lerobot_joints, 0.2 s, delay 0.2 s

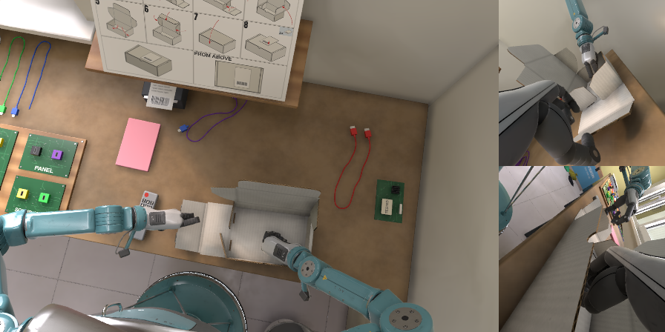R joints -63 113 18 123 -37 -10 71, 376 -274 17, 37 -7 -93, 19 98 0, 0, tips 12 39 122, 21 45 122, 4 49 125. L joints 58 40 -88 114 47 -20 3, 384 -15 46, 11 -39 -92, -23 89 -40, 26, tips 16 -18 106, 16 -76 107, 6 -44 74. Torso joints 253. Base. Camera 292 -204 1286, 22 3 -98, 14 -99 0
{"right_j1.pos": -62.9, "right_j2.pos": 113.1, "right_j3.pos": 17.7, "right_j4.pos": 123.1, "right_j5.pos": -36.8, "right_j6.pos": -9.6, "right_j7.pos": 70.8, "right_grip.pos": 0, "right_thumb_x.pos": 11.8, "right_thumb_y.pos": 39.4, "right_thumb_z.pos": 122.2, "right_index_x.pos": 21.5, "right_index_y.pos": 45.3, "right_index_z.pos": 121.8, "right_middle_x.pos": 4.3, "right_middle_y.pos": 49.4, "right_middle_z.pos": 125.0, "left_j1.pos": 58.4, "left_j2.pos": 40.3, "left_j3.pos": -88.0, "left_j4.pos": 113.7, "left_j5.pos": 47.5, "left_j6.pos": -20.1, "left_j7.pos": 3.4, "left_grip.pos": 27, "left_thumb_x.pos": 15.9, "left_thumb_y.pos": -18.4, "left_thumb_z.pos": 105.9, "left_index_x.pos": 16.2, "left_index_y.pos": -75.8, "left_index_z.pos": 107.5, "left_middle_x.pos": 6.1, "left_middle_y.pos": -43.8, "left_middle_z.pos": 74.1, "t1.pos": 253.1, "forward.pos": 0.0, "left.pos": 0.0, "turn_left.pos": 0.0}

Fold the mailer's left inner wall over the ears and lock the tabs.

{"right_j1.pos": -66.1, "right_j2.pos": 112.6, "right_j3.pos": 20.0, "right_j4.pos": 121.5, "right_j5.pos": -37.9, "right_j6.pos": -9.3, "right_j7.pos": 71.0, "right_grip.pos": 0, "right_thumb_x.pos": 12.6, "right_thumb_y.pos": 42.1, "right_thumb_z.pos": 121.8, "right_index_x.pos": 23.7, "right_index_y.pos": 55.5, "right_index_z.pos": 126.2, "right_middle_x.pos": 4.4, "right_middle_y.pos": 48.8, "right_middle_z.pos": 124.6, "left_j1.pos": 61.2, "left_j2.pos": 32.2, "left_j3.pos": -83.5, "left_j4.pos": 115.8, "left_j5.pos": 45.6, "left_j6.pos": -35.8, "left_j7.pos": 10.7, "left_grip.pos": 27, "left_thumb_x.pos": 16.1, "left_thumb_y.pos": -19.9, "left_thumb_z.pos": 105.1, "left_index_x.pos": 16.0, "left_index_y.pos": -75.9, "left_index_z.pos": 107.5, "left_middle_x.pos": 6.2, "left_middle_y.pos": -43.8, "left_middle_z.pos": 74.2, "t1.pos": 252.2, "forward.pos": 0.0, "left.pos": -0.1, "turn_left.pos": 0.0}
